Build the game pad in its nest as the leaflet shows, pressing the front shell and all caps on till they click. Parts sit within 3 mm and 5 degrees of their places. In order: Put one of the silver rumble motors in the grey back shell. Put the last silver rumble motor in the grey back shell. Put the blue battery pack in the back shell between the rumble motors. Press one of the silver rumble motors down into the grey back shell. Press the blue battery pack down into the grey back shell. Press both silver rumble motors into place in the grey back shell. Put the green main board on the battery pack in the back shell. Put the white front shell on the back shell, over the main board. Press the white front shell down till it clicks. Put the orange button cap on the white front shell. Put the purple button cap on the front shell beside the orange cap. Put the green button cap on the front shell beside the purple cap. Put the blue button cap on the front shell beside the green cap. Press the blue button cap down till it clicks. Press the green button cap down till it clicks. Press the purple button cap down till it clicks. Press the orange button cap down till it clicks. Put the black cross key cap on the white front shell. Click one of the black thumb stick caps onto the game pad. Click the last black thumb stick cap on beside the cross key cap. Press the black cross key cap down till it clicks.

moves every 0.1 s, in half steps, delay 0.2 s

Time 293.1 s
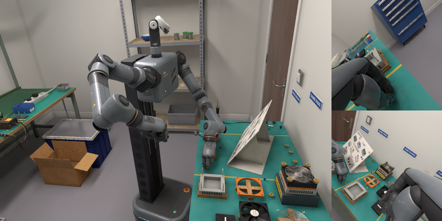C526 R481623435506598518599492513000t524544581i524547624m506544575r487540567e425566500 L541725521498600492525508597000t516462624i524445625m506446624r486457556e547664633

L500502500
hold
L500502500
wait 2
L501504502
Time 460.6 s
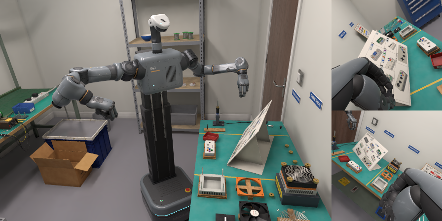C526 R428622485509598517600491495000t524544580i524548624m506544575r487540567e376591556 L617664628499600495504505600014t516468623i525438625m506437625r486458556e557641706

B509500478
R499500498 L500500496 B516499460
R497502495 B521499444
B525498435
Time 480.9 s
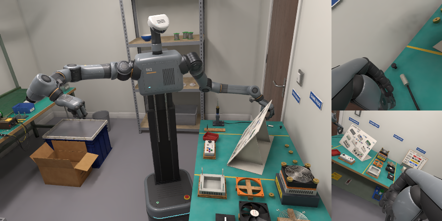C526 R393622494513598514595491470000t524544580i524548624m506544575r487540567e361591576 L669714633505600498413505549009t517469624i524443625m506443624r487460559e562657665

hold
L500496500
L500478500500502500500i500505498m500502499r500498499
L498454501500504500500
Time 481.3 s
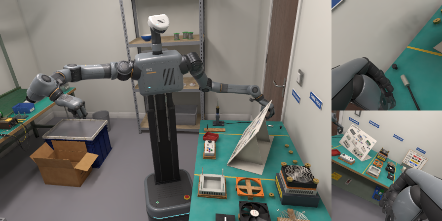C526 R393622494513598514595491470000t524544580i524548624m506544575r487540567e361591576 L669714632505600498413505549009t517469624i524443625m506443624r487459557e562657665

L496430497500506500500
L493412495500508500500
L491400491500510500500m500503499
L487394489498510501500
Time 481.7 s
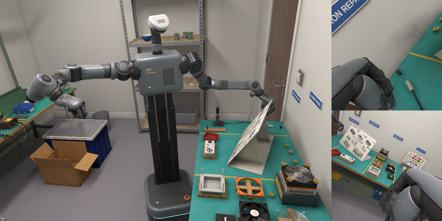C526 R393622494513598514595491470000t524544580i524548624m506544575r487540567e361591576 L668700632505600498415505552009t517469624i524444625m506443624r486457557e562653670

L484392484499512503500t501490497i500506498
L479394479501514502500t501489497m500504499
L473398472500518500500i499507498e511474517
L467402466498520501500m500504498
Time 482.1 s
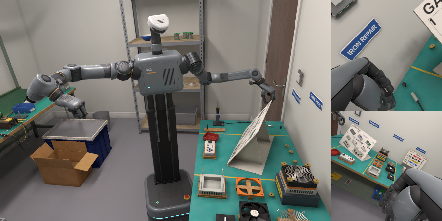C526 R393622494513598514595491470000t524544580i524548624m506544575r487540567e361591576 L665677628504600497420505560009t516468624i524444625m506443625r486457557e564646676

L458410457498522501500
L450420447500526500500
L443436438500530500500
L436452430499530503500
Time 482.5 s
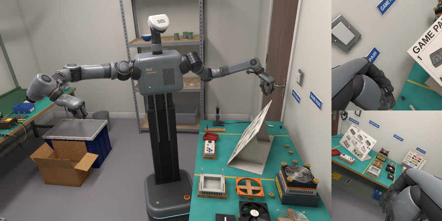C526 R393622494513598514595491470000t524544580i524548624m506544575r487540567e361591576 L654656618504600497433505574008t516468624i524444625m506443624r486457557e566641679

L428472423499532503500
L426488420500532500500
L426504420498532501500
L427516421498532501500
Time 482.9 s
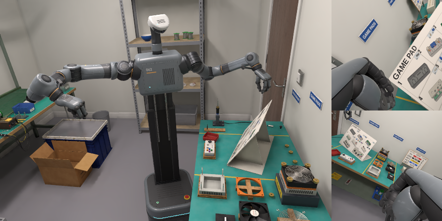C526 R393622494513598514595491470000t524544580i524548624m506544575r487540567e361591576 L640651604503600496450505586008t516468624i524444625m506443624r486457557e568640678

L424524423498532501500
L423526426498532501500
L422528429498534501500
L422528433500536500500
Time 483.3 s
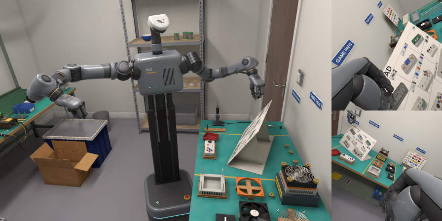C526 R393622494513598514595491470000t524544580i524548624m506544575r487540567e361591576 L622656585502600495475505597008t516468624i524444625m506443624r486457557e569643675

L431526445500534500500
L442524457498528501500
L459518470499520503500
L472512483500514500500
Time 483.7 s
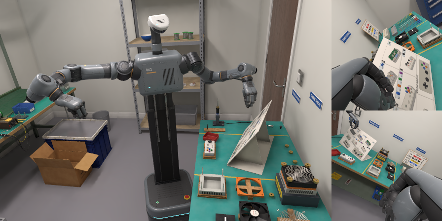C526 R393622493513598514595491470000t524544580i524548624m506544575r487540567e361591576 L609661575501600495495505600008t516468624i524444625m506443624r486457557e570646672

L487506493500508500500
hold
L500500500
hold
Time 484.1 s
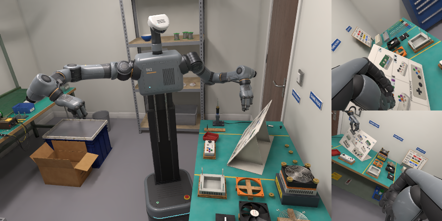C526 R393622494513598514595491470000t524544580i524548624m506544575r487540567e361591576 L605663573500600495502505600008t516468624i524444625m506443624r486457557e571647671

Lt502490497i499508497m500503499 B500500498
B500500488
B500500471
R496500502 L499500498t502491498i499506497 B500500453
Lt502493498i500505498m500502499 B500500445
R495500503 B500500450
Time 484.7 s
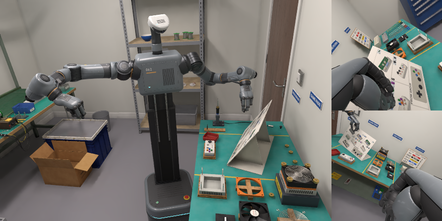C526 R384622500514598513593492463000t524544580i524548624m506544575r487540567e357591584 L601663564499600495509505599008t516468624i524444625m506443625r486457557e573647664

B500500466
hold
R509498495 L505502502
hold
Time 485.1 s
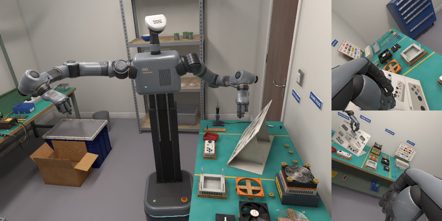C526 R368622512516598511588491453000t524544580i524548624m506544575r487540567e353590599 L592663551499600495520505598009t517469623i524444625m506443624r486457557e576647654

hold
hold
hold
hold
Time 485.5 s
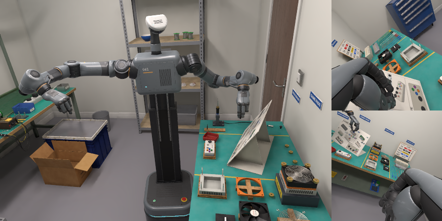C526 R371622510516598512588491454000t524544580i524548624m506544575r487540567e353591597 L593663552499600495519505598009t517469623i524444625m506443624r486457557e576647655

hold
hold
hold
L489508501500506500500
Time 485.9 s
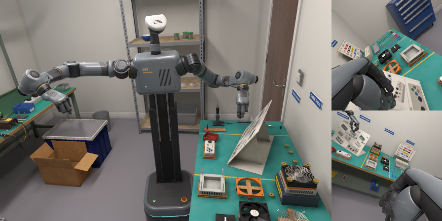C526 R370622510516598511588491454000t524544580i524548624m506544575r487540567e353591597 L593663552499600495519505598009t517469623i524444625m506443624r486457557e576647655

L476520502500514500500
L464530501500522500500
L455538502500528500500
L449544503500532500500
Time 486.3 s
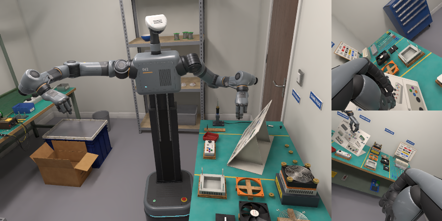C526 R370622511516598511588491454000t524544580i524548624m506544575r487540567e353591597 L589667552499600495528505596009t517469623i524444625m506443624r486457557e574648655

L446546502500534500500
L445544503498536501500
L444542501498536501500
L446540502501536502500
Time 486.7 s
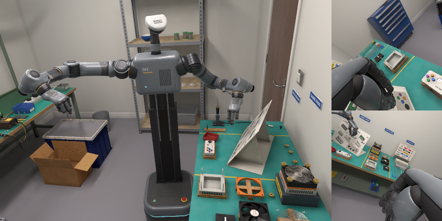C526 R370622511516598511588491454000t524544580i524548624m506544575r487540567e353591597 L579675552498600496548505587009t517469623i524444625m506443624r486457557e572649655

R502500499 L449538503501536502500
L452538504500534500500
L454538503500534500500
L453536501500536500500
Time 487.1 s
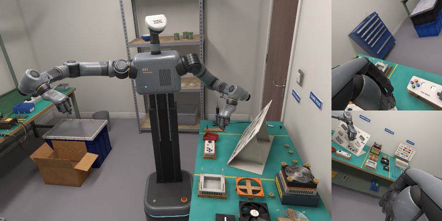C526 R370622510516598512588491454000t524544580i524548624m506544575r487540567e353591597 L567684553496600496570505571009t517469623i524444625m506443624r486457557e573650653

R498500501 L452536499500536500500
L449542503500534500500
L446550502501534502500e498516476
L449554503500528500500e495518478
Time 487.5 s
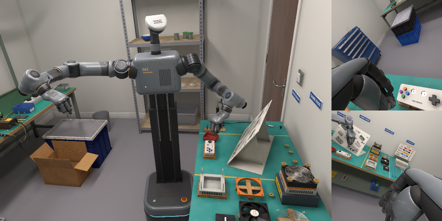C526 R370622510516598511588491454000t524544580i524548624m506544575r487540567e353591597 L556694554496600497587505548009t517469623i524444625m506443624r486457557e574652649

L455554502500522500500t500492498i500506498e492518482
L467544502500514500500
L479528500
L491516500500502500500
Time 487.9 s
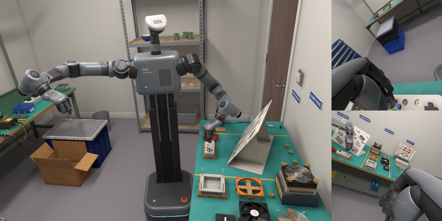C526 R370622510516598512588491454000t524544580i524548624m506544575r487540567e353591597 L547704554495600499594505533009t516469623i524444625m506443624r486457557e573655645

hold
hold
L500498500
hold
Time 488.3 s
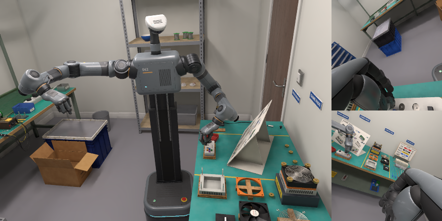C526 R370622511516598511588491454000t524544580i524548624m506544575r487540567e353591597 L545707554495600499595505532009t516469623i524444625m506443625r486457557e573656645

hold
L504502503502500495500
L505504504505500488500
L505506504506500483500t502493498
L505508504506500481500
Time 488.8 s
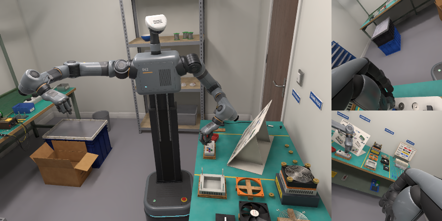C526 R370622511516598511588491454000t524544580i524548624m506544575r487540567e353591597 L546707555500600500595500532009t516469623i524444625m506443625r486457557e574655644

L505508504506500481500
L504508503507500480500
L501510502506500483500
L500514500504500486500
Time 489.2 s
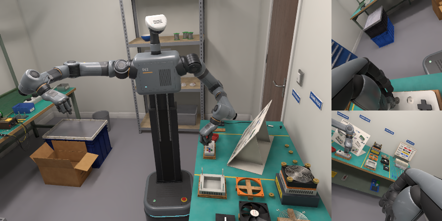C526 R370622511516598511588491454000t524544580i524548624m506544575r487540567e353591597 L547709556514599505594485531009t516469623i524444625m506443624r486457557e577654642

L498516501503500489500
L498512501502500492500
L498506501
L500502500
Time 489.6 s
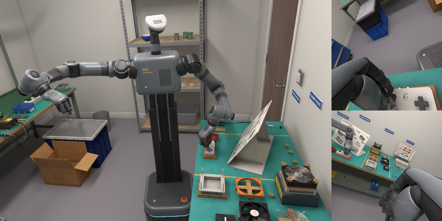C526 R370622510516598512588491454000t524544580i524548624m506544575r487540567e353591597 L547712556523597508592476531009t516469623i524444625m506443624r486457557e578654640

hold
hold
L500504500
L500506500
L500508500
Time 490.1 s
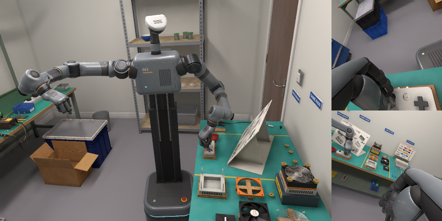C526 R370622511516598511588491454000t524544580i524548624m506544575r487540567e353591597 L547713556523597508592476531009t516469623i524444625m506443624r486457557e578654640

L500508500
hold
Lt502491498
Lt502490498i500506498
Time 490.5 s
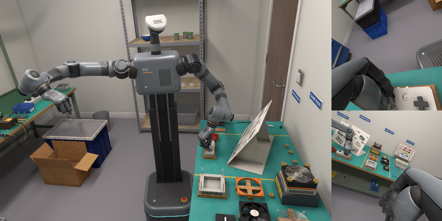C526 R370622511516598511588491454000t524544580i524548624m506544575r487540567e353591597 L547713556523597507592476531009t516469623i524444624m506443624r486457557e577655640

Lt502489498
hold
L500502500
L497502499
